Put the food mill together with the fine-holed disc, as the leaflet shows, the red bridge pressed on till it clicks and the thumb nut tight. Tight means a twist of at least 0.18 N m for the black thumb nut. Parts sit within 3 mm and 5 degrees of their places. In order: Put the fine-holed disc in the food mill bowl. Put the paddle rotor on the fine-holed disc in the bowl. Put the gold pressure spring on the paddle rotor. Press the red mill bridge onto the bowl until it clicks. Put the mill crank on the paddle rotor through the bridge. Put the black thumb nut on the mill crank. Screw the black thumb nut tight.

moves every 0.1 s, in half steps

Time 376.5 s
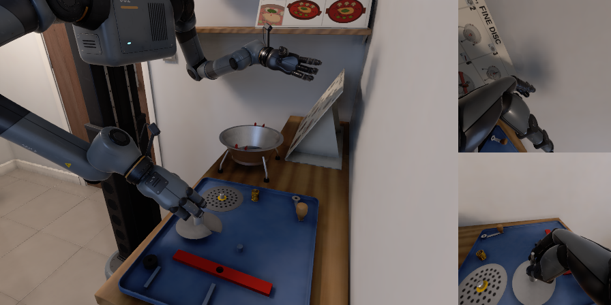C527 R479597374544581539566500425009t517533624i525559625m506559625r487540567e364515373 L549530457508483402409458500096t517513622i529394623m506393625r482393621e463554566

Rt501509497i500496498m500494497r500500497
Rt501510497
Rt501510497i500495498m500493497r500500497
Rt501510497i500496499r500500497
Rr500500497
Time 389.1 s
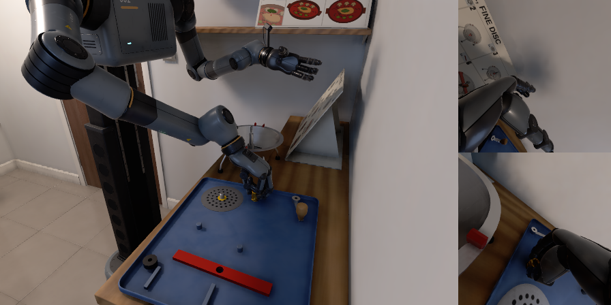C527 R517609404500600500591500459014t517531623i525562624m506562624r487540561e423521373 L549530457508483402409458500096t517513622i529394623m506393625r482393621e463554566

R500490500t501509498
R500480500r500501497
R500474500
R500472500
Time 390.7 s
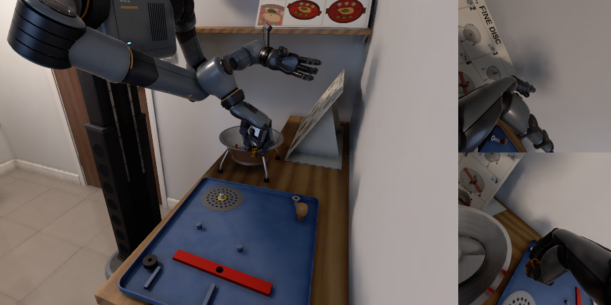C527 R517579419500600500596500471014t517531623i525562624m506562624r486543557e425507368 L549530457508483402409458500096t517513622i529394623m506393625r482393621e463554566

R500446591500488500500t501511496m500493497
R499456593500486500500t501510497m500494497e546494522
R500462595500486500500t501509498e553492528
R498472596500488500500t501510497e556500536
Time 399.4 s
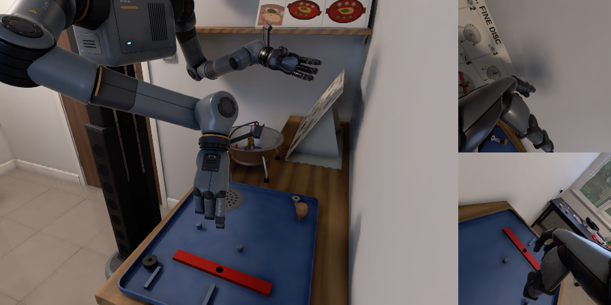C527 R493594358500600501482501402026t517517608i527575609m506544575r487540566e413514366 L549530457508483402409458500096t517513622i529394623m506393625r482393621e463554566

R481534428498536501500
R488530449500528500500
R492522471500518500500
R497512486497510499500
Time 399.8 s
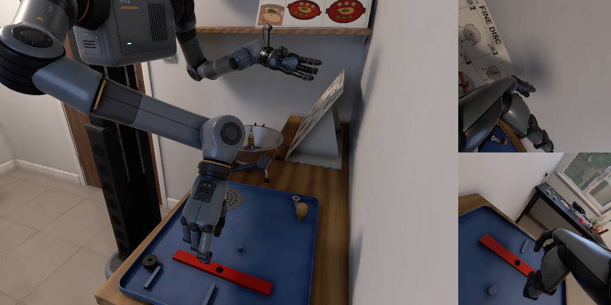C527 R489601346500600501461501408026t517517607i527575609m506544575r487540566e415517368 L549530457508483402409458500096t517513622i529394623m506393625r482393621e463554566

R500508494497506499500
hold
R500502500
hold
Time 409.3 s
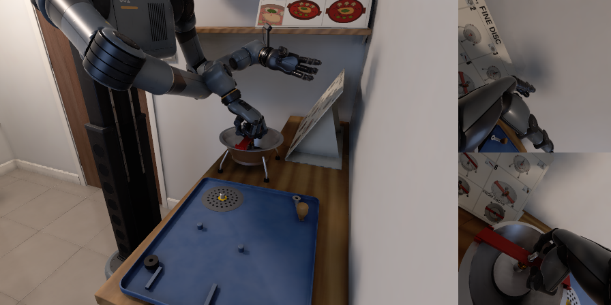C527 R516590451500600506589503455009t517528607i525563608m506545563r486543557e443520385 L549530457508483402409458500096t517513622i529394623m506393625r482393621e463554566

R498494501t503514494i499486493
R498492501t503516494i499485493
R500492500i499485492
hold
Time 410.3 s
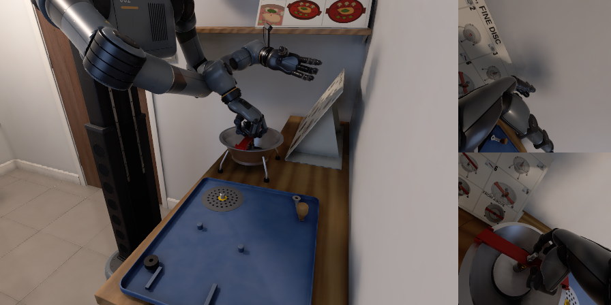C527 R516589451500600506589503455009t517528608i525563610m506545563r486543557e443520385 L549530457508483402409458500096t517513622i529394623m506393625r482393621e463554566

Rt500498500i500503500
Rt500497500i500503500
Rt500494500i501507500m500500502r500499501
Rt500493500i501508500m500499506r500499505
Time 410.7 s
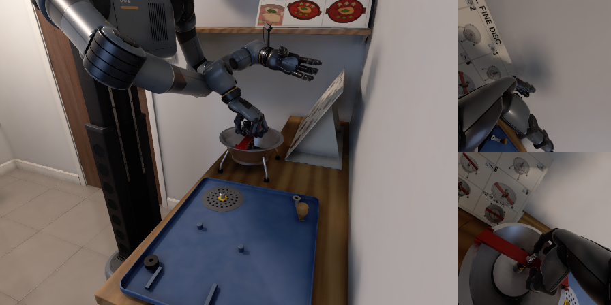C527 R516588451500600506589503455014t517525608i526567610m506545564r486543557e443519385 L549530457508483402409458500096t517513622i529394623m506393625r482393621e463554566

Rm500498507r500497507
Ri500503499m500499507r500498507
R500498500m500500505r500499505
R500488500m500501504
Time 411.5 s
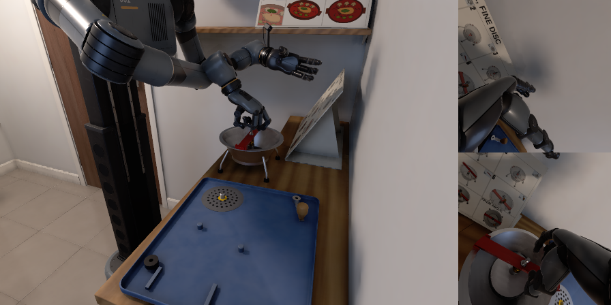C527 R516581450500600506589503455022t517520608i526573609m506544574r487540567e444516383 L549530457508483402409458500096t517513622i529394623m506393625r482393621e463554566

R502474499
R502486499
hold
hold
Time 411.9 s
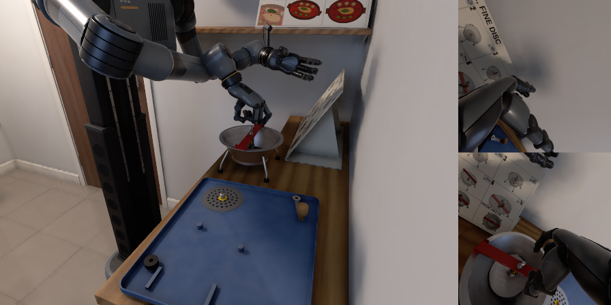C527 R516577450500600506589503455022t517520608i526573609m506544574r487540567e444514382 L549530457508483402409458500096t517513622i529394623m506393625r482393621e463554566

hold
Ri500501502m500500501
Rt500495507i500508510m500501512
Rt500484514i501520515m500514534
Rt500473513i502526512m500537545
Rt501475507i502520505m500558536
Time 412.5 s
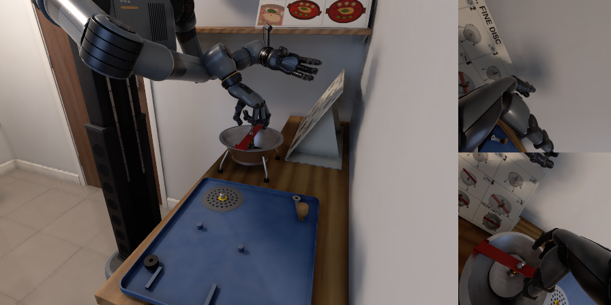C527 R516577450500600506589503455053t516505621i528593624m506556608r487540567e444514382 L549530457508483402409458500096t517513622i529394623m506393625r482393621e463554566

Rt501484501m500544517
Ri501506499m500527502
Rt500496499m500512499
hold
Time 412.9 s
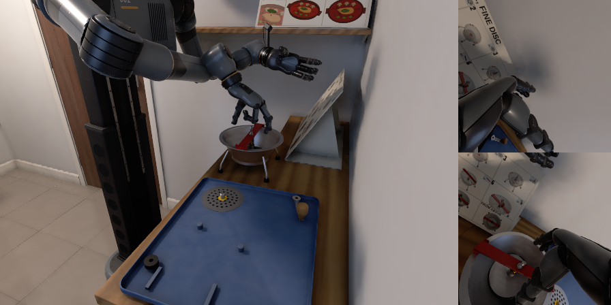C527 R516577450500600506589503455096t517489622i529605624m506601625r487540567e444514382 L549530457508483402409458500096t517513622i529394623m506393625r482393621e463554566

hold
hold
hold
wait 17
R502488488503504497500t500512502i499491501m500495500
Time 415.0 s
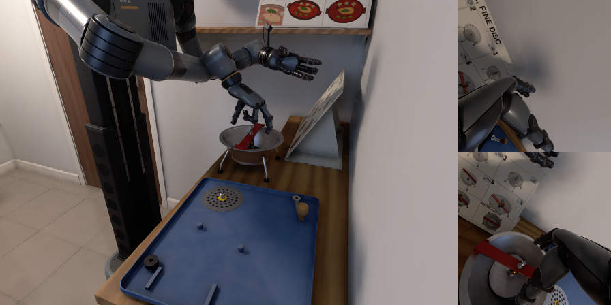C527 R516577450500600506589503455096t517487622i529606623m506607624r487540567e444514382 L549530457508483402409458500096t517513622i529394623m506393625r482393621e463554566

R503476471505512491500t500517502i499485501m500489500
R509482442510518487500t500517501i499486501m500488500
R514494417513524484500t500512500i499488500m500488500e444498458
R515506405515526483500t500510500i499488500m500488500e438500460
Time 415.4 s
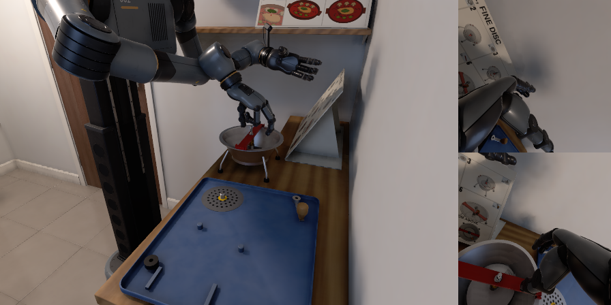C527 R519574436512598513581498442067t517506624i527588625m506592624r487540567e436513376 L549530458508483402409458500096t517513622i529394623m506393625r482393621e463554566

R519516404516526481500i500495500m500488500e437508467
R519524404516528481500i500495500m500495500e441514477
R518526406514528481500m500495500e446516483
R519528408514528481500t500503500m500499500e452518489
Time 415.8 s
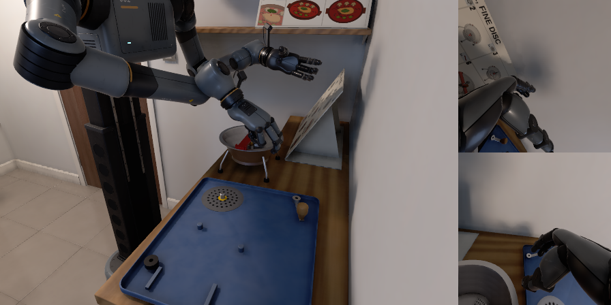C527 R524579415529593520567495426054t517512624i527581625m506583624r487540567e423516370 L549529457508483402409458500096t517513622i529394623m506393625r482393621e463554566

R519532408514528481500t500511499i500495500m500495500r500500498e458520493
R521534407513528479500t500501500i500499500m500499500r500501500e462524498
R521538409515526479500t500498500i500501500m500499500r500500501e471526503
R522540411516528481500r500500501
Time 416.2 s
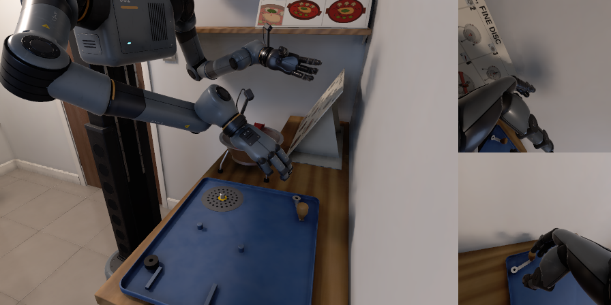C527 R528585397545586523552496415048t517515624i527580625m506581625r487541566e415521370 L549530457508483402409458500096t517513622i529394623m506393625r482393621e463554566

R522540417514528481500
R522538433511524485500
R520534449510518487500
R518526469506512489500
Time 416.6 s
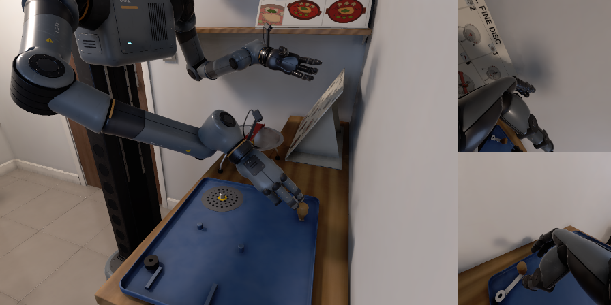C527 R533593381558578522536500407052t517513624i527581625m506581625r487540567e413528373 L549530457508483402409458500096t517513622i529394623m506393625r482393621e463554566

R512518487502508495500
R507510495501506497500
R506504498
R503502501
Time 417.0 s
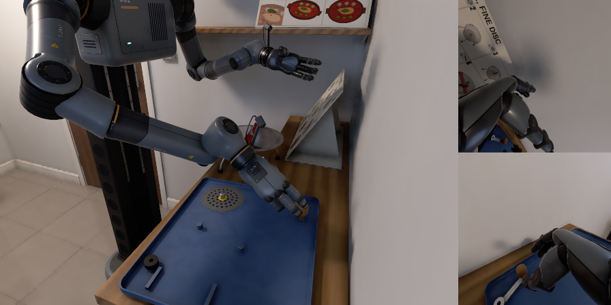C527 R536596379562576521532500405052t517513624i527581625m506581625r487540567e415531376 L549530457508483402409458500096t517513622i529394623m506393625r482393621e463554566

hold
hold
R510512504e514502507
R522524511t500503500i500497500m500497500e526510517
R529530514i500499500m500499500e531518524
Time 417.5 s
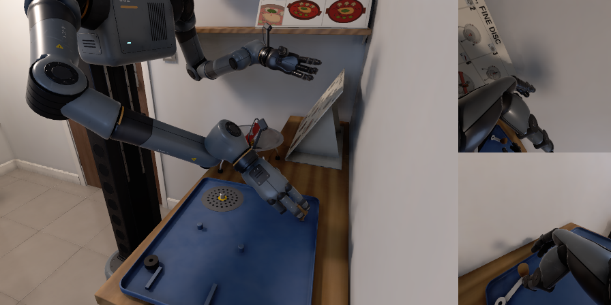C527 R538599380562576521532500405051t517513624i527581625m506581625r487540567e418532378 L549529457508483402409458500096t517513622i529394623m506393625r482393621e463554566

R531532513t500512499i500495500m500495499r500500498e531520528
R526526511t500501500i500499500m500499500r500500499e525520529
R516520508t500509498i500494499m500494499r500500499e515518526
R506512504t500497500i500499500m500499501r500500501e506512515
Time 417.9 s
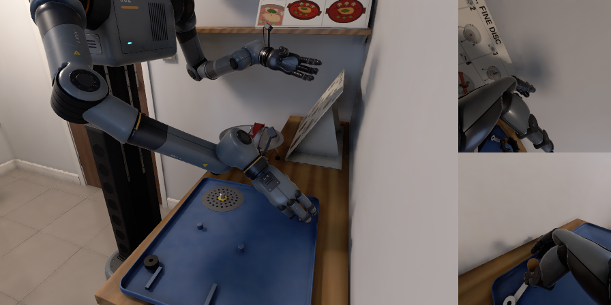C527 R543604382561576521532500405041t517520623i526578625m506578624r487540566e423537384 L549530457508483402409458500096t517513622i529394623m506393625r482393621e463554566

Re502504504
hold
Rt500501501i500497500m500497500
Rt500508501i499492500m500491500
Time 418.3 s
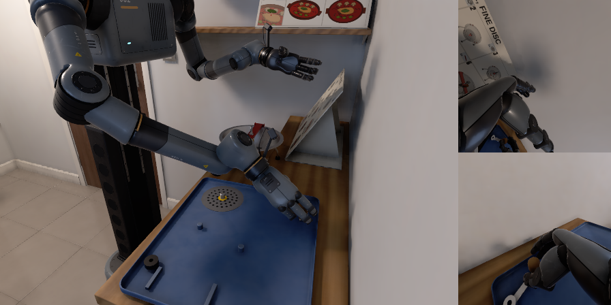C527 R544605383561576521532500405041t517518623i526576625m506576625r487540566e423537384 L549530457508483402409458500096t517513622i529394623m506393625r482393621e463554566

Rt500511500i499488500m500487500
Rt500512500i499488500m500487500
Rt500503499i500498499m500498499
Rt501511497i500497498m500496497r500500498
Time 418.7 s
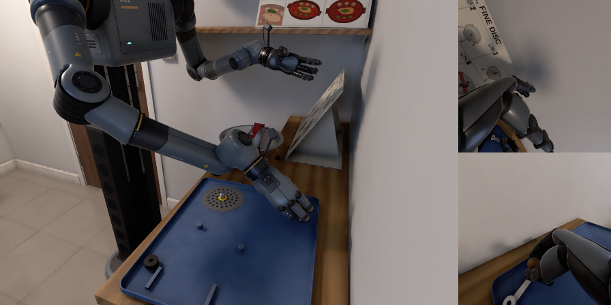C527 R544605383562576521532500405021t517527624i525564625m506565626r487540566e423537384 L549530457508483402409458500096t517513622i529394623m506393625r482393621e463554566

Rt502520493i500494497m500492495r500500497
Rt502524491i499490497m500488495
Rt502522492m500487495r500500497
Rt500514496i499493498m500489496r500500497
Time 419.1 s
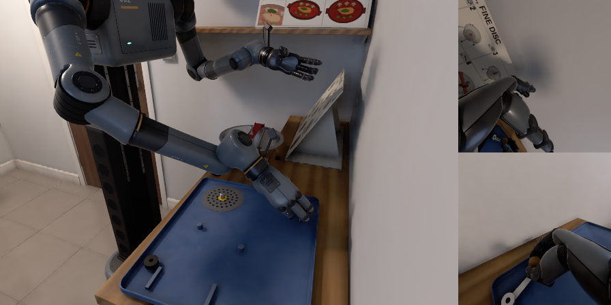C527 R544605382561576521532500405018t518531622i525564624m506567624r487540563e423537384 L549530457508483402409458500096t517513622i529394623m506393625r482393621e463554566

Rt500513496
Rm500490496r500500497
Ri500494499
R500498500
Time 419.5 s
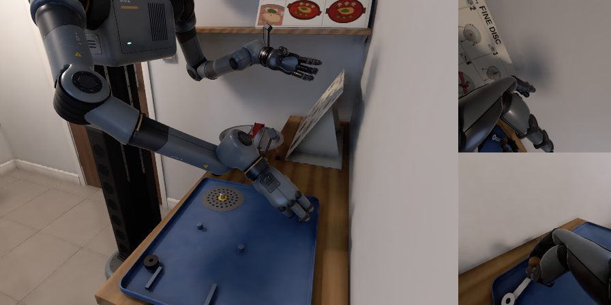C527 R544605383561576521532500405018t517530623i525564623m506566624r487540560e423537384 L549530457508483402409458500096t517513622i529394623m506393625r482393621e463554566

R500490500r500501498
R500480500
R500472500
R500472500r500501499
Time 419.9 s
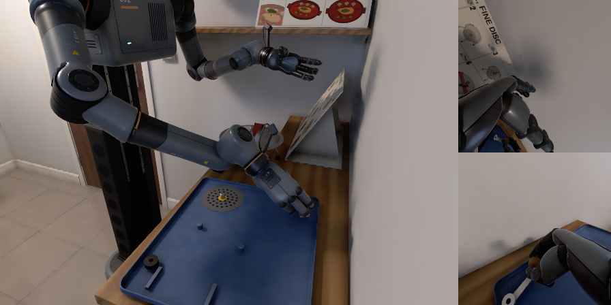C527 R544602383562576521532500405018t517530623i525564624m506566624r487541558e423536382 L549530457508483402409458500096t517513622i529394623m506393625r482393621e463554566

R500482500
hold
hold
R500480504500496500500
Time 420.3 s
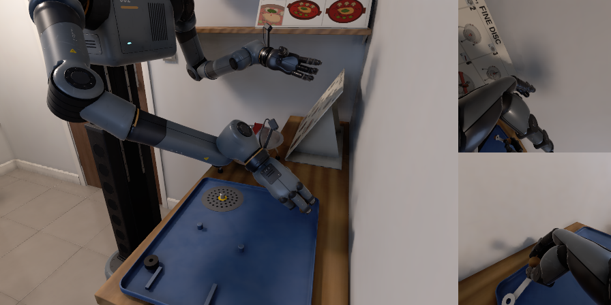C527 R544599382561576521532500405018t517530623i525564624m506566624r487542557e422535382 L549530457508483402409458500096t517513622i529394623m506393625r482393621e463554566

R495456513500492500500e490476476
R486436534497488499500e485468467
R478428557496484500500e481468469
R472430574494482502500t501516495i499492497m500489496r500501499e481472475
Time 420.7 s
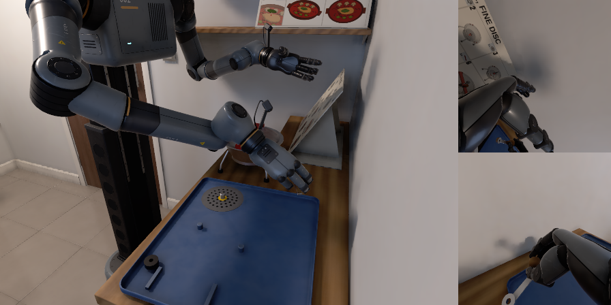C527 R541587390560576524540498408018t517530623i525564624m506566624r487542557e419529375 L549530457508483402409458500096t517513622i529394623m506393625r482393621e463554566

R469436584496482502500t501519494i499491497m500488495e485476480
R467444589496482502500t502521493i499490497m500486495e491480484
R466450592496480502500
R467454593496480502500
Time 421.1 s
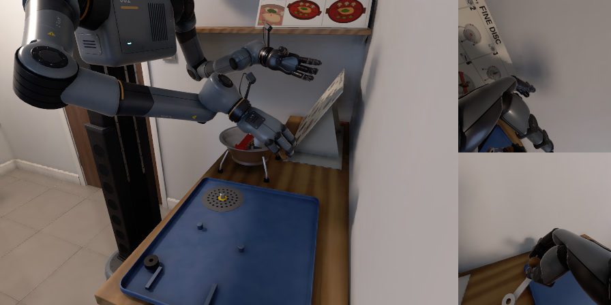C527 R534574409555578530552495415018t517530623i525563624m506566624r486543556e416525372 L549530457508483402409458500096t517513622i529394623m506393625r482393621e463554566

R465460594496482502500e506494500
R463466595496482502500e514496503
R467472589496482502500e516502507
R474486573497486503500t501519494i499493497m500488495e515506509
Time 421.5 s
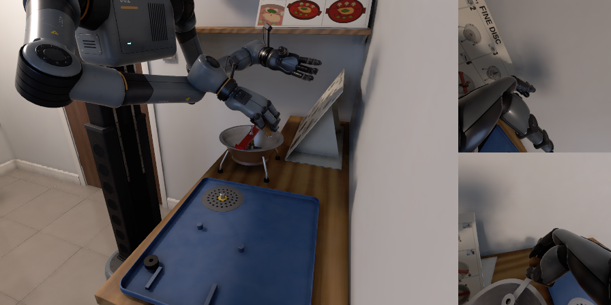C527 R526566430550579534563493423018t517530623i525563624m506566625r486543556e418524373 L549530457508483402409458500096t517513622i529394623m506393625r482393621e463554566

R482496551498490501500t501516495i500494498m500490496e510508509
R488504529500494500500t501514496i500495498e507506506
R493506516
R499504507500498500500
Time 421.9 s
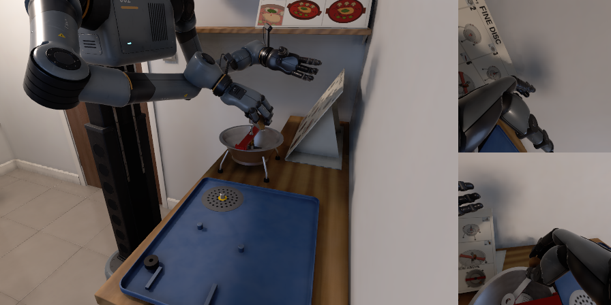C527 R523567438548580536567493426018t517530623i525563623m506566625r486543556e420526374 L549530457508483402409458500096t517513622i529394623m506393625r482393621e463554566

hold
R500502500
hold
hold
hold
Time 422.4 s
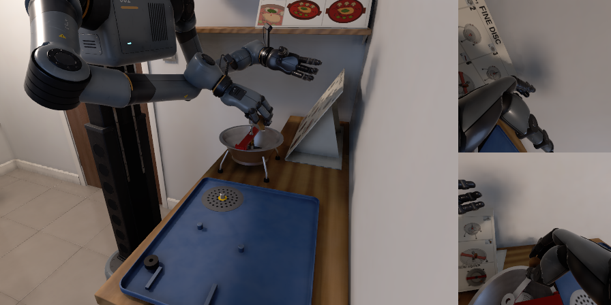C527 R523567438548580536567493426018t517530623i525563623m506566625r486543556e420526374 L549530457508483402409458500096t517513622i529394623m506393625r482393621e463554566

R499508498499500503500
R499514498
R500512500499500503500
R500510500
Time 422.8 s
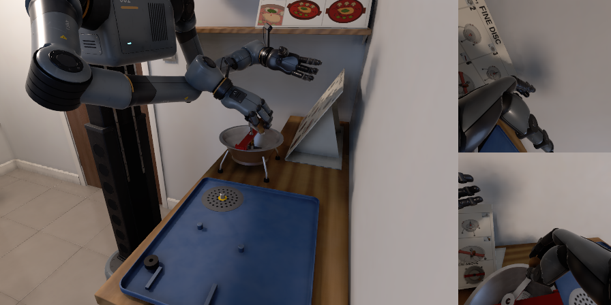C527 R523570438546581535567493426018t517530623i525563623m506566625r486543556e420527375 L549530457508483402409458500096t517513622i529394623m506393625r482393621e463554566

R500508500
R500506500
R500508500
R500512500
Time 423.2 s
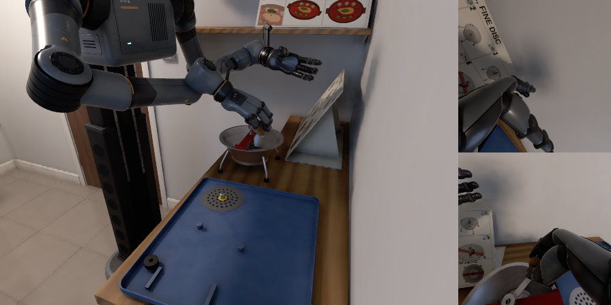C527 R523572438546581535567493426018t517530623i525563623m506566625r486543556e420527375 L549530457508483402409458500096t517513622i529394623m506393625r482393621e463554566

R500514500
R500518500
R498520501
R498518501
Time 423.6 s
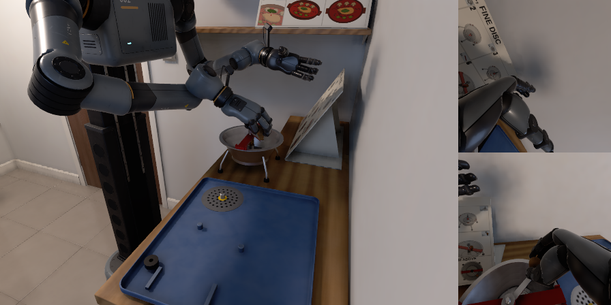C527 R523576438546581535567493426018t517530623i525563623m506566625r486543556e420529376 L549530457508483402409458500096t517513622i529394623m506393625r482393621e463554566

hold
hold
R500500500
hold
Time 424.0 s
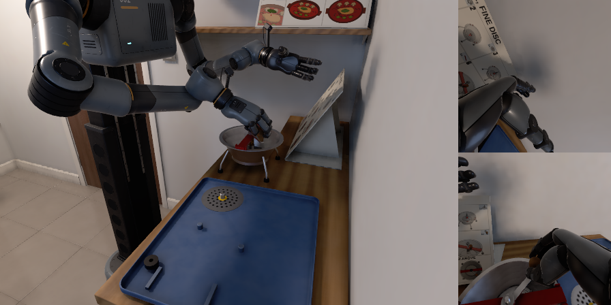C527 R523577438546581535567493426018t517530623i525563623m506566625r486543556e419530376 L549530457508483402409458500096t517513622i529394623m506393625r482393621e463554566

Rt501511497i500496499m500493497
Rt500504499i500499499m500497499
Rt500499500i500501500m500501500
Ri500501500m500501500
Rt500498500i500502500m500502500
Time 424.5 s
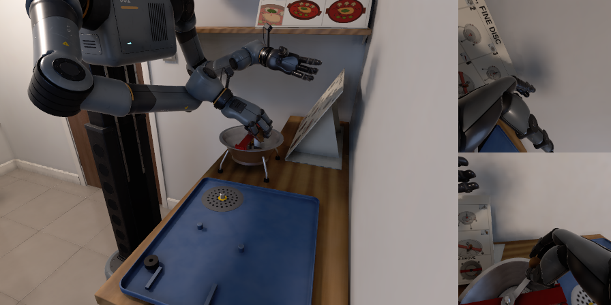C527 R523577438546581535567493426022t517528623i525564623m506568625r486543556e419530376 L549530457508483402409458500096t517513622i529394623m506393625r482393621e463554566

Rt500498500i500502500m500502500
Rt500493500i501506500m500505499r500499502
Rt500489500i501511501m500511499r500499505
Rm500509500r500499505
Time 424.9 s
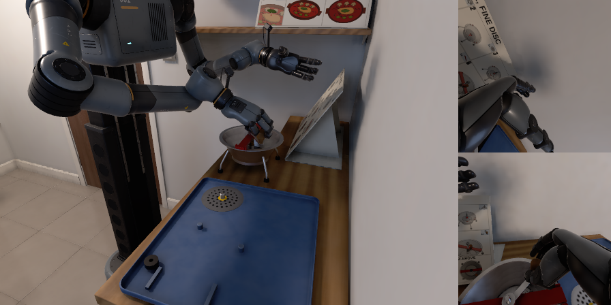C527 R523577438546581535567493426034t517522623i526571624m506573624r487542558e419530376 L549530457508483402409458500096t517513622i529394623m506393625r482393621e463554566

Ri501507501m500505501r500499505
Rr500499505
Rt500499501m500499500r500499504
R499498498r500499503
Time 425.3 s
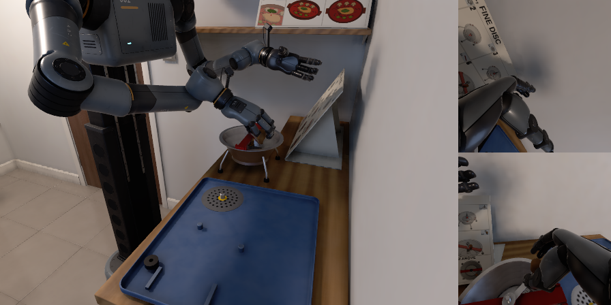C527 R523577438546581535567493426045t517516623i526577625m506579625r487541564e419530376 L549530457508483402409458500096t517513622i529394623m506393625r482393621e463554566

R494490496e499488492
R488478492r500500501
R481466484r500500501
R477460481
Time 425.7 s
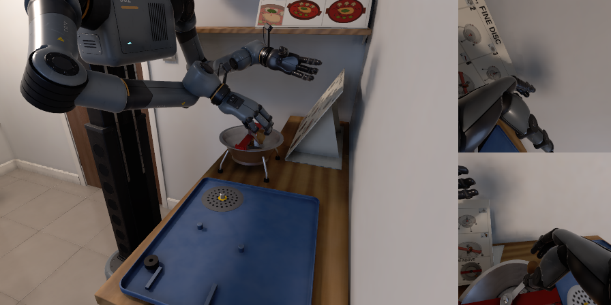C527 R520572436546581535567493426045t517516624i526577625m506578625r487540566e417527374 L549530457508483402409458500096t517513622i529394623m506393625r482393621e463554566

R479464487
R485476491
R493488494
hold
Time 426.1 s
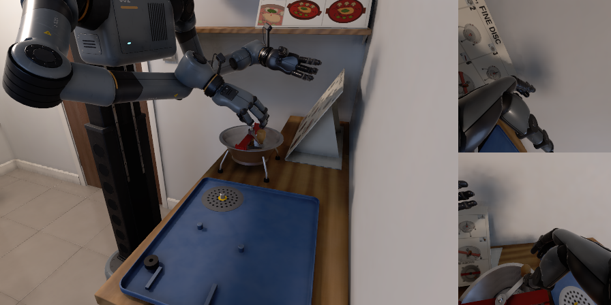C527 R517566434546581535567493426045t517516624i526577625m506578625r487540567e414524371 L549530457508483402409458500096t517513622i529394623m506393625r482393621e463554566

hold
hold
B499500500
B490500500
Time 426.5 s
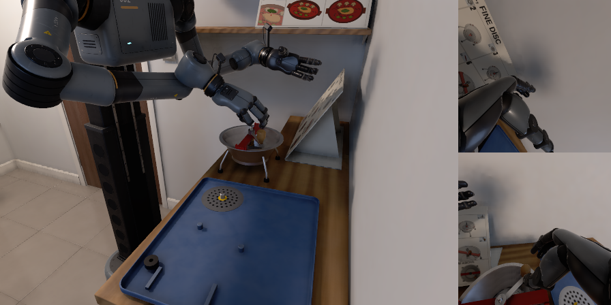C527 R517567434546581535567494426045t517516624i526577625m506578625r487540567e414524371 L549530458508483402409458500096t517513622i529394623m506393625r482393621e463554566

B476500500
B463500500
B456500500
B458500500
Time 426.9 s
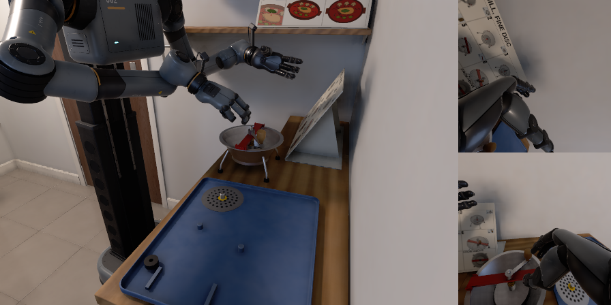C527 R505567441546581535568494427045t517516624i526577625m506578625r487540567e402524379 L537530465508483402409458500096t517513622i529394623m506393625r482393621e450554574

B470500499
B486500499
hold
hold
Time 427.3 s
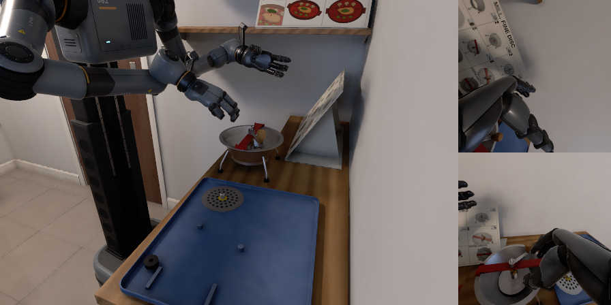C527 R498567445546581535567493426045t517516624i526577625m506578625r487540567e394524383 L530530469508483402409458500096t517513622i529394623m506393625r482393621e443554578

hold
hold
hold
hold
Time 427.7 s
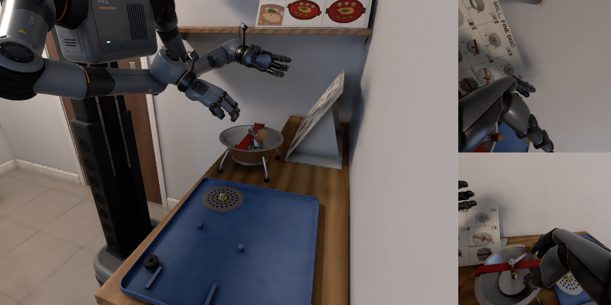C527 R497566446547581535567493426045t517516624i526577625m506578625r487540567e395524383 L529529470508483402409459500096t517513622i529394623m506393625r482393621e444554578

hold
hold
hold
R491502482499506503500t500498500i500502500m500502500
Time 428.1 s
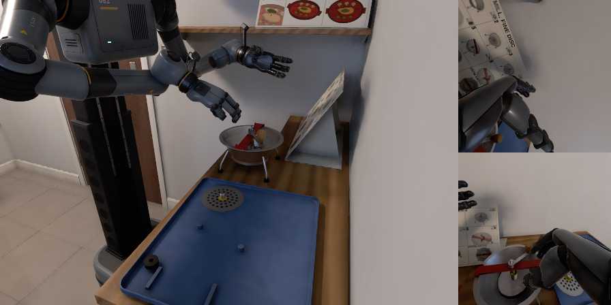C527 R498567445546582535567494426045t517516624i526578625m506578625r487540567e395524383 L530530469508483402409458500096t517513622i529394623m506393625r482393621e444554578

R484508461499514507500
R478516436499520513500t500498500i500502500
R472520414498526516500e469478482
R469522407499530518500e469474482
